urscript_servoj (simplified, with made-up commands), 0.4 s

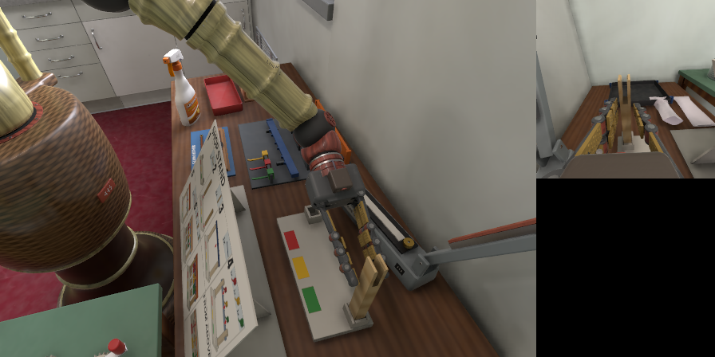R joints -7 42 64 32 -87 66 135, 786 -162 807, 35 -88 -34, -93 -37 0, 31. Torso joints 191. Base. Camera 694 -404 1253, -15 69 -71, 99 16 -5
servoj([-0.1203, 0.7358, 1.1201, 0.5556, -1.5237, 1.1465, 2.3617])
rq_move(195)
set_torso([0.191])
set_base([0.000, 0.000, 0.0000])

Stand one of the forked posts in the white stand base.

servoj([-0.1456, 0.7019, 1.1365, 0.5766, -1.5071, 1.1633, 2.3669])
